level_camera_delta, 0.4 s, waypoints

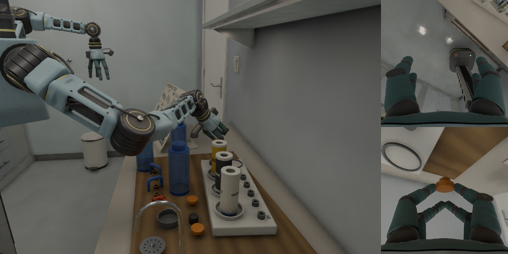R 119 347 922, 52 76 39, -60 0 80, 28, tips 19 -21 131, 19 23 131, -19 7 127, -19 -5 126. L -468 145 1260, 0 100 0, 67 0 -74, 112, tips 19 66 131, 19 -66 131, -19 -66 131, -19 66 131. Base. Camera 470, 0 32 95, 100 0 0

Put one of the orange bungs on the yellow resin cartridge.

R491419391499503501485t500514496i500477492m500494497r500506497 L500500501 B500500500
